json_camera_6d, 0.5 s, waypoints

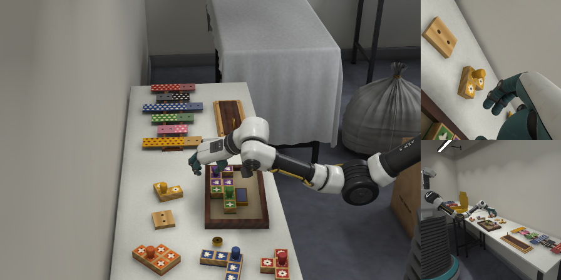R -7 86 1651, -8 49 87, -100 -5 -7, 36, tips 15 21 124, 24 72 125, 6 72 125, -10 41 66, -22 39 60. Base. Camera 1034, -1 -86 -52
{"arm": {"position": [-0.007, 0.086, 1.651], "rotation": [-0.005, 0.873, -0.488, -0.996, -0.045, -0.072], "gripper": 0.036, "thumb": [0.015, 0.021, 0.124], "index": [0.024, 0.072, 0.125], "middle": [0.006, 0.072, 0.125], "ring": [-0.010, 0.041, 0.066], "little": [-0.022, 0.039, 0.060]}, "base": [0.000, 0.000, 0.000]}

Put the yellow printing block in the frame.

{"arm": {"position": [-0.006, 0.086, 1.647], "rotation": [-0.006, 0.872, -0.489, -0.996, -0.047, -0.073], "gripper": 0.036, "thumb": [0.015, 0.020, 0.124], "index": [0.024, 0.073, 0.125], "middle": [0.006, 0.073, 0.125], "ring": [-0.010, 0.041, 0.066], "little": [-0.021, 0.039, 0.059]}, "base": [0.005, -0.024, 0.034]}
